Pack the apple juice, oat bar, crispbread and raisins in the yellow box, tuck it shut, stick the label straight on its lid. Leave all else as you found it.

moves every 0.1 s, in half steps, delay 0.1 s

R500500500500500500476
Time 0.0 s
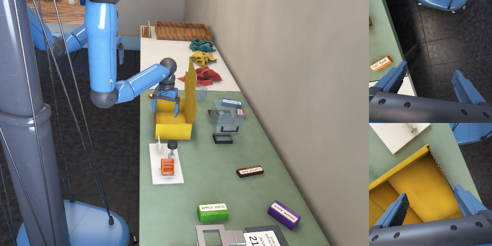C532 R494688560500600500403500524094e439639503 L420658628500600500403500524094e370623570

R492496497501500496500 L489498502503502499500
R481492495503500492500 L471496509508504496500
R458484487501500479500 L444494520519508490500
R436472478500500464500 L412490531532514482500
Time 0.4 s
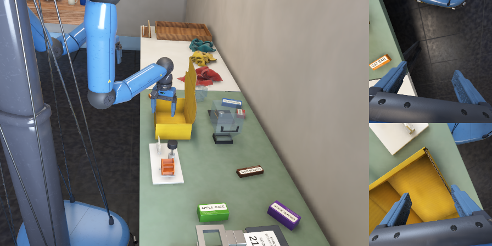C532 R491687559505600501403505524075e437638500 L416657630502600504404501526094e368625569

R425464466512500462500 L389486536535520481500
R427462454529498468500 L381484535530522488500
R446468455529496479500 L381486535524524494500
R469480467519498490500 L384486536518526496500
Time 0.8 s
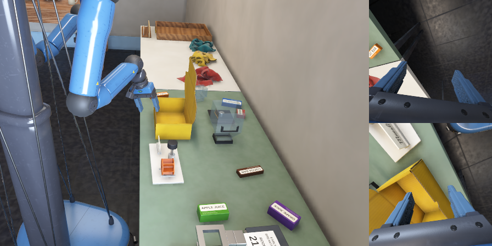C532 R475680551531594513407527526070e428631474 L391655638517595526409505542094e352633559

R487492484508500496500 L386488537519526494500
L386490539521526491500
R499500502500500500500 L386488539521522491500
L387486535521520491500
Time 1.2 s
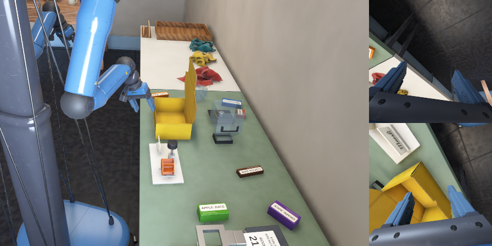C532 R472678548534592519408528527070e428625461 L363651648531588536421503561094e339636555

L408488524518516492500
L439492516512508496500
L469496508504504500500
L492498504
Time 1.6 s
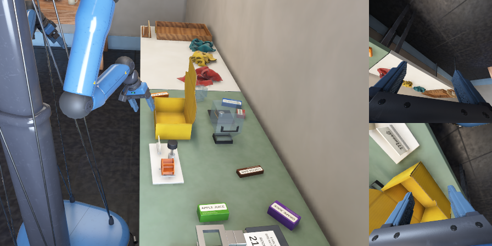C532 R472678548534592519408529527070e428625461 L348649652538583542426500567094e335636556

L501500503500500500500
hold
L498500499
hold
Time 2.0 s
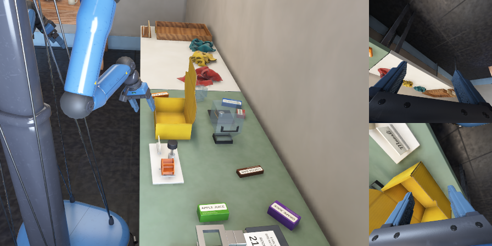C532 R472678548534592519408528527070e428625461 L348649652538583541427500568094e334635556

hold
R498500499 L501498498
hold
L500500500
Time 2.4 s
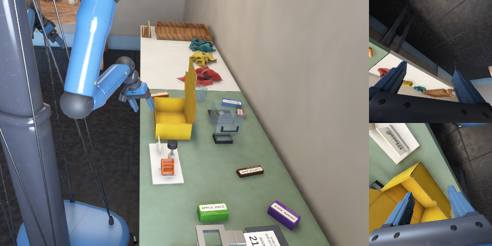C532 R472678548534592519408529527070e428625461 L347649652538583541426500568094e334635556

hold
hold
hold
B501500496
B504501488
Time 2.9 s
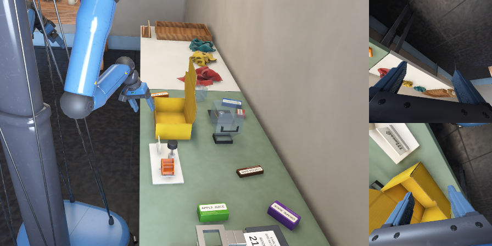C532 R472678548534592519408529527070e428625461 L347649652538583541426500568094e334635556

B506502480
B508503473
B510504466
B513504459
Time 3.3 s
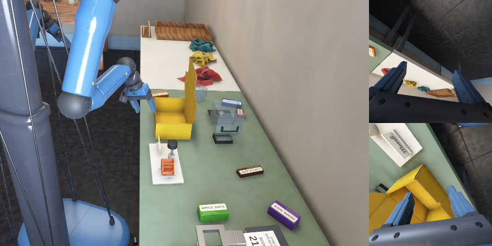C532 R474678545535592517410528532070e425625461 L356649656541583539430500572094e337635562

B515504452
B516505446
B518506441
B520506436
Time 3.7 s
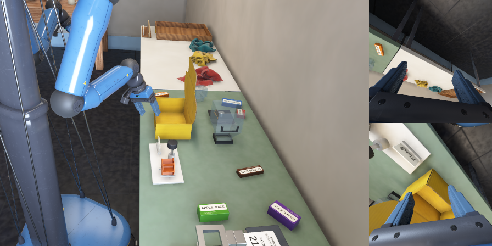C532 R480678539537592511415529545070e419625462 L379649666546583533442500581094e347635575

B521506431
B522506428
B523506425
B523506422
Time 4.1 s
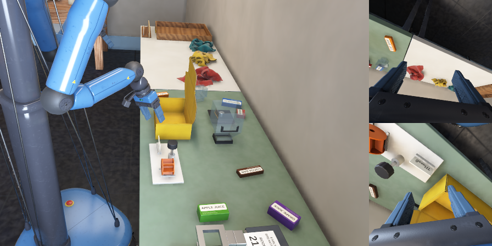C532 R486678526539592502428529564070e408625467 L419649673552583521463500593094e369635595

B524507420
R501500498 B525507420
B525507419
B524506420
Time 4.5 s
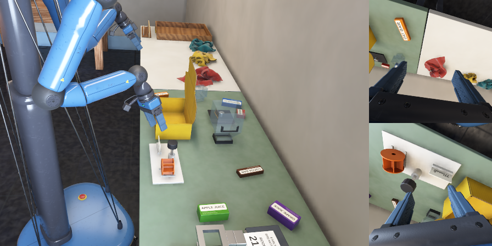C532 R490678513538592494444528578070e401625472 L456649672556583509484500599094e387635605

B524506421
B523507423
B522507426
L498498499 B522506429
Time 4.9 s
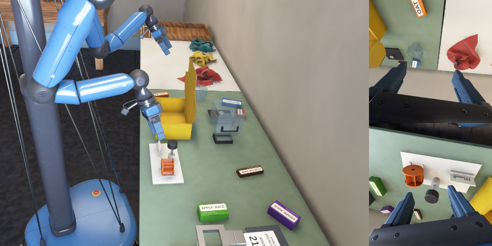C532 R490678498536592485465528589070e394625480 L496649660556583495508500600094e412635612

B521506433
B519506438
B517505444
B515504450
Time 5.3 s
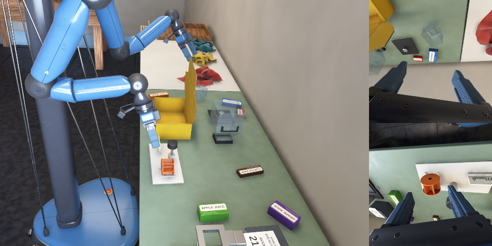C532 R488678486531592477484529595070e390625488 L527649643554583483529500596094e435635614

B513504455
B511504462
B509503469
B507502477
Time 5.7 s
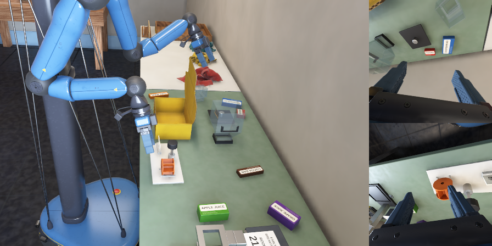C532 R484678478528592473498528596070e388625494 L546649628551583476542500591094e451635612

B505502484
B503501492
hold
hold
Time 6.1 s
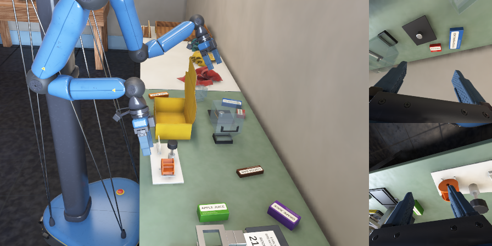C532 R483678475526592472503528596070e387625496 L553649622549583473547500588094e457635610

hold
hold
hold
hold
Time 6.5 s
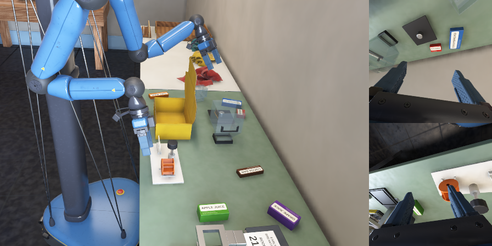C532 R483678475527592472503528596070e387625496 L552649622550583473547500588094e456635610

R500504500 L500504500
R500518500e500518500 L500518500e500518500
R498534499e500536500 L500534500e500536500
R500540500e500544500 L500540500e500544500
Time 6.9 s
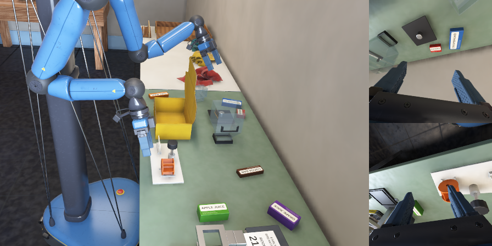C532 R483680475527592472503529596070e388627496 L552651622550583473547500588094e456637610

R500538500e500542500 L500536500e502540501
R500528500e500532500 L500528500e502532501
R500512500e500516500 L500512500e502516501
hold
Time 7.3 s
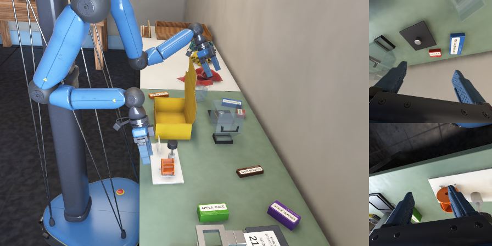C532 R483688475527592472503529596070e387635496 L552659622550583473547500588094e456646610

hold
hold
hold
R514492497
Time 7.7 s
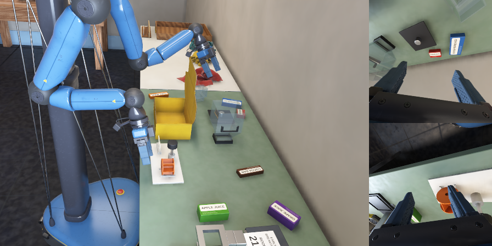C532 R483688475527592472503529596070e387636496 L552659622550583473547500588094e457646610

R533484491502498501500
R560478475501498503500
R581474460
R591484444500498504500
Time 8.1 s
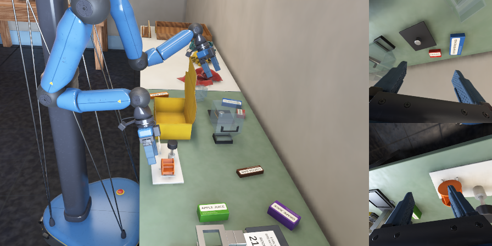C532 R493684471526593473502528596070e402643499 L552659622550583473547500588094e456646610

R593500432502496507500
R590510424507494505500
R584516422515490506500
R581520423521486506500
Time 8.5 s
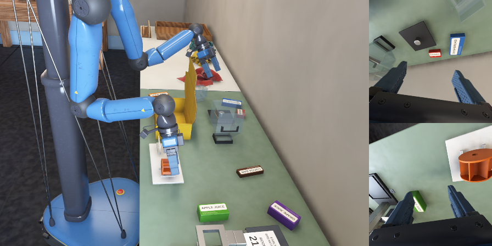C532 R511684458524594476498525597070e423648497 L552660622550583473547500588094e456646610

R581520423526482505500
R578518427526482505500
R572514433520486503500
R552508451513492500500
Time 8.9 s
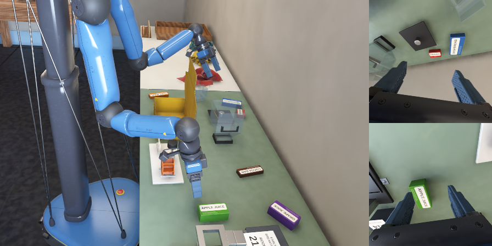C532 R528689440521598497485506599070e450648484 L552660622550583473547500588094e456646610

R532504471
R513500488500500500500
R503498499500500500500
hold
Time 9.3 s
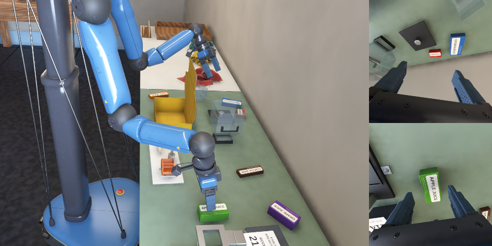C532 R537690432520598504481500598070e460644476 L552660622550583473547500588094e456646610

hold
hold
hold
R500500500
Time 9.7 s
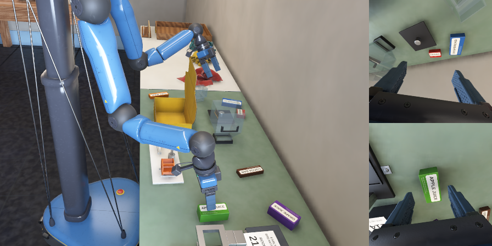C532 R537690432520598504481500598070e460644476 L552660622550583473547500588094e456646610

R500500500
hold
hold
R512516502
R524534505
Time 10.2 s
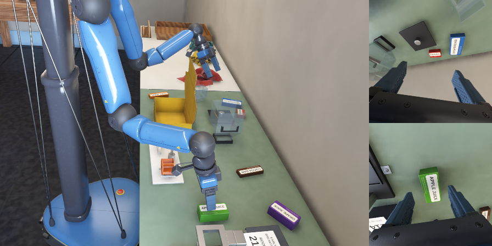C532 R537691432520598504481500598070e460644476 L552660622550583473547500588094e456646610

R526554505
R523568506
R517558506
R508538503
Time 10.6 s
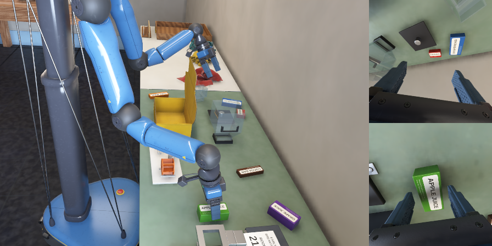C532 R543704434520598504481500598070e463643475 L552660622550583473547500588094e456646610

R502516501
R500502500
hold
hold
hold
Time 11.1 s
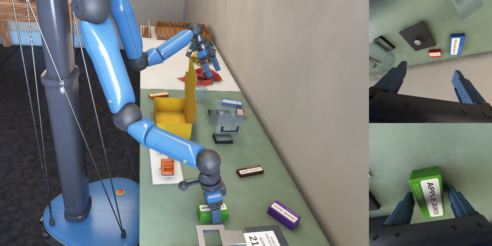C532 R543707434520598504481500598070e464642475 L552660622550583473547500588094e456646610

R500500500500502500475 L500500500
hold
R500502500500500500500
hold
hold
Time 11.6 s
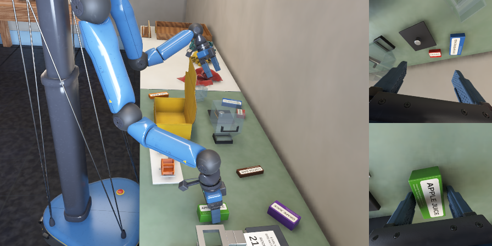C532 R543707434520598504481500598057e464642475 L552660622550583473547500588094e456646610

hold
hold
hold
R496484499
R491466501
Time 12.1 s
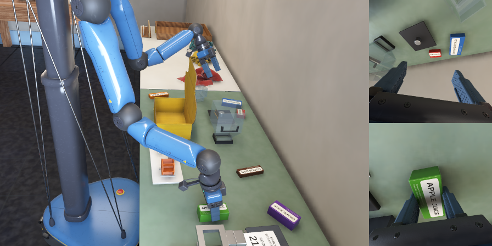C532 R543707434520598504481500598047e464642475 L552660622550583473547500588094e456646610

R486454516
R479446539
R469440565
R464440587502502501500
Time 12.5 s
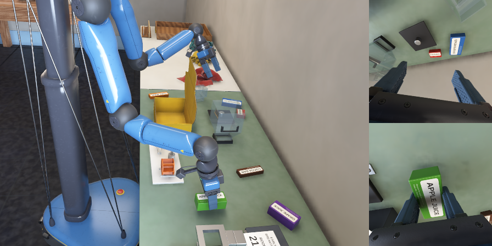C532 R540696440521598504482500598047e460644478 L552660622550583473547500588094e456646610

R460446598504502500500
R459452600505502498500
R456456601504502495500
R456458603503502492500
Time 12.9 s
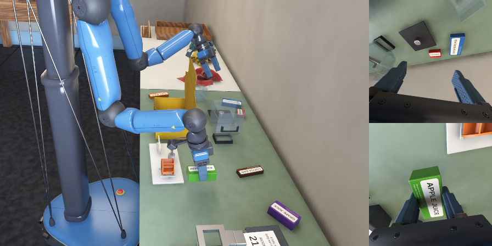C532 R531685461522597505483498599047e449648487 L552660622550583473547500588094e456646610

R457464606503502492500
R456468607504502495500
R454472609506502496500
R454478607505502498500
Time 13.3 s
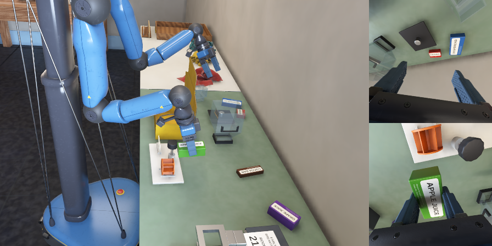C532 R521677485527596506485498599047e434649494 L552660622550583473547500588094e456646610

R455482609
R457486612504500500500
R459492613
R459498613
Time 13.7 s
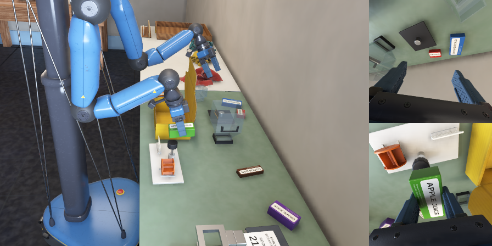C532 R512673509528596508486496599047e424649492 L552660622550583473547500588094e456646610

R464504615
R468508616502500501500
R474512618501500503500
R479516616500500506500
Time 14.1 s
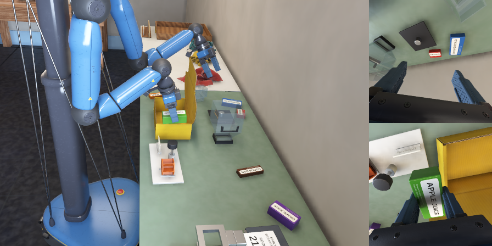C532 R504675537527596508487496599047e428649488 L552660622550583473547500588094e456646610

R484518612495502509500
R490518603492502510500
R493512576495500509500
R495506547
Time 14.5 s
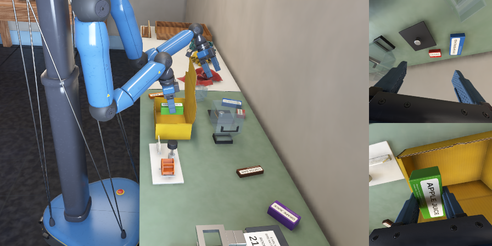C532 R502679557522598503488500599047e438649497 L552660622550583473547500588094e456646610

R498502523
R500500506500500500500
hold
hold
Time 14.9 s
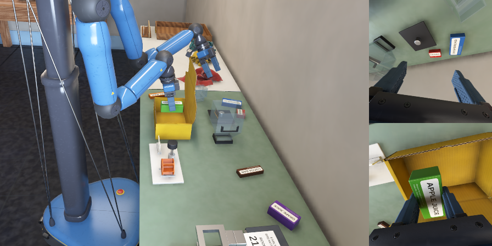C532 R501679561521598502488500599047e442649501 L552660622550583473547500588094e456646610

R502512501
R504528500
R508548501
R513566500
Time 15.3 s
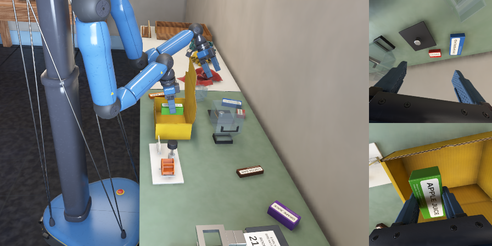C532 R502684561521598502488500599047e441649501 L552660622550583473547500588094e456646610

R513574500
R513570500
R513558500
R510544502
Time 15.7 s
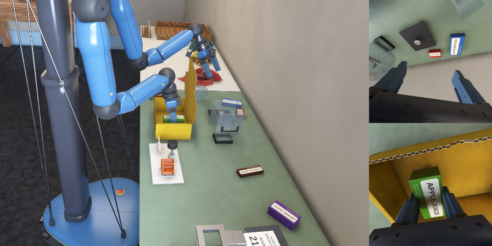C532 R506701561521598502488500599047e441649500 L552660622550583473547500588094e456646610

R504530501
R500518500
R500508500
hold
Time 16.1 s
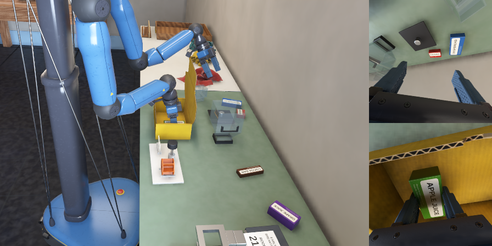C532 R506706562521598502488500599047e441649500 L552660622550583473547500588094e456646610

hold
R498500499500500500519 L509512505501498503483
L523528513502494505500
L542550524503488510500
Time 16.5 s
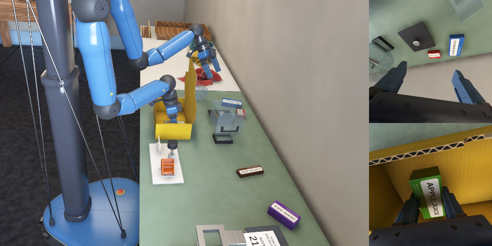C532 R506706562521598502488500599047e441649500 L554662623549583474546500589094e457646610

R500498500 L555572535505480517500
R498484499 L564584541507474522500
R496466499 L568586542509472522500
R492436499501494496500 L565580539509474521500
